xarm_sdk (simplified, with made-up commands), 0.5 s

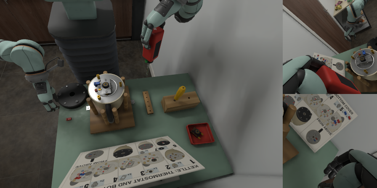R 449 -121 173, 0 0 -100, 100 4 0, 19, tips 13 23 104, 18 55 105, 3 55 105. L 414 250 422, -2 1 -100, -58 82 2, 36, tips 11 -12 104, 19 -60 105, 4 -60 105. Base. Camera 740 130 693, -47 17 -87, 19 98 8
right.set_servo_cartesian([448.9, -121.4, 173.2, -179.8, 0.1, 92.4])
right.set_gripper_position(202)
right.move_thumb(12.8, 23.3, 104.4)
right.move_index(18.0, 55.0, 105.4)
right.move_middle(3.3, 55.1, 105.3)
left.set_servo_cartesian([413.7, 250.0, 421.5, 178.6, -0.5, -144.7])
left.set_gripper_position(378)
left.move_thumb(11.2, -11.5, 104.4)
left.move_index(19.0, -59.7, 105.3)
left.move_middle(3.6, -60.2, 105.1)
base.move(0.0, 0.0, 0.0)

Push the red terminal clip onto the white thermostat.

right.set_servo_cartesian([452.7, -132.6, 58.3, -180.0, -0.1, 92.4])
right.move_thumb(12.7, 23.2, 104.4)
right.move_index(17.9, 54.6, 105.4)
right.move_middle(3.4, 55.3, 105.5)
left.set_servo_cartesian([413.7, 250.2, 422.4, 178.5, -0.5, -144.7])
left.set_gripper_position(216)
left.move_thumb(15.3, -47.4, 93.5)
left.move_index(17.4, -37.7, 97.4)
left.move_middle(3.7, -49.6, 101.7)
base.move(0.2, 0.0, 0.0)
